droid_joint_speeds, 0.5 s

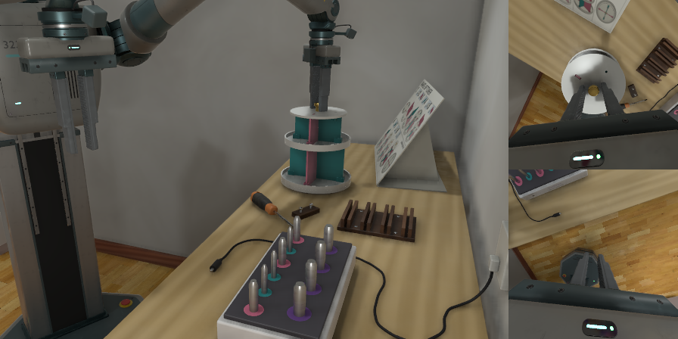R joints 100 24 -84 104 -79 98 -102, 552 -56 272, 0 0 -100, 6 -100 0, 22. L joints 118 6 104 102 65 70 152, 426 639 234, 0 0 -100, 95 -31 0, 40. Torso joints 672. Base. Camera 1252 -256 456, -74 59 -32, 63 78 -1

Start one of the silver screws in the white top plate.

[0.00, 0.00, 0.00, 0.00, 0.00, 0.00, 0.00, 0.83, 0.13, -0.15, -0.08, -0.06, -0.17, 0.15, 0.07, 0.83, 0.000, 0.000, 0.000, 0.000]
